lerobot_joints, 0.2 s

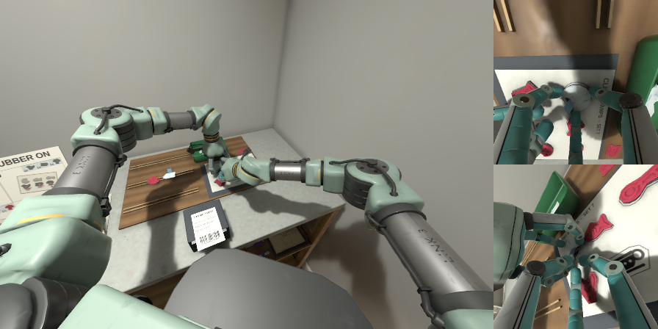R joints 84 -4 -105 81 -153 43 51, 557 260 50, 47 64 -61, -35 -49 -79, 12, tips 0 -14 147, 12 7 147, -12 7 147. L joints 95 40 -109 75 -109 90 74, 585 308 30, 0 0 -100, 39 92 0, 46, tips 0 31 147, 26 -16 146, -27 -16 146. Torso joints 295. Base. Camera 107 26 537, 71 21 -67, 28 -96 0
{"right_j1.pos": 83.6, "right_j2.pos": -4.5, "right_j3.pos": -105.0, "right_j4.pos": 81.4, "right_j5.pos": -152.6, "right_j6.pos": 42.8, "right_j7.pos": 50.8, "right_grip.pos": 9, "right_thumb_x.pos": 0.0, "right_thumb_y.pos": -14.0, "right_thumb_z.pos": 146.7, "right_index_x.pos": 12.3, "right_index_y.pos": 6.8, "right_index_z.pos": 146.5, "right_middle_x.pos": -12.4, "right_middle_y.pos": 7.4, "right_middle_z.pos": 146.9, "left_j1.pos": 94.9, "left_j2.pos": 39.8, "left_j3.pos": -109.2, "left_j4.pos": 74.8, "left_j5.pos": -108.9, "left_j6.pos": 90.1, "left_j7.pos": 73.8, "left_grip.pos": 32, "left_thumb_x.pos": 0.0, "left_thumb_y.pos": 31.3, "left_thumb_z.pos": 146.5, "left_index_x.pos": 26.4, "left_index_y.pos": -15.7, "left_index_z.pos": 146.4, "left_middle_x.pos": -26.7, "left_middle_y.pos": -15.6, "left_middle_z.pos": 146.2, "t1.pos": 295.4, "forward.pos": 0.0, "left.pos": 0.0, "turn_left.pos": 0.0}

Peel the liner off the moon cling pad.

{"right_j1.pos": 83.6, "right_j2.pos": -4.5, "right_j3.pos": -105.0, "right_j4.pos": 81.4, "right_j5.pos": -152.6, "right_j6.pos": 42.8, "right_j7.pos": 50.8, "right_grip.pos": 9, "right_thumb_x.pos": 0.0, "right_thumb_y.pos": -14.5, "right_thumb_z.pos": 146.7, "right_index_x.pos": 12.6, "right_index_y.pos": 7.0, "right_index_z.pos": 147.3, "right_middle_x.pos": -12.4, "right_middle_y.pos": 7.3, "right_middle_z.pos": 146.9, "left_j1.pos": 94.8, "left_j2.pos": 39.7, "left_j3.pos": -109.2, "left_j4.pos": 74.6, "left_j5.pos": -108.9, "left_j6.pos": 90.1, "left_j7.pos": 73.8, "left_grip.pos": 30, "left_thumb_x.pos": 0.0, "left_thumb_y.pos": 27.3, "left_thumb_z.pos": 146.5, "left_index_x.pos": 23.5, "left_index_y.pos": -13.7, "left_index_z.pos": 146.4, "left_middle_x.pos": -23.7, "left_middle_y.pos": -13.6, "left_middle_z.pos": 146.2, "t1.pos": 295.4, "forward.pos": 0.0, "left.pos": 0.0, "turn_left.pos": 0.0}
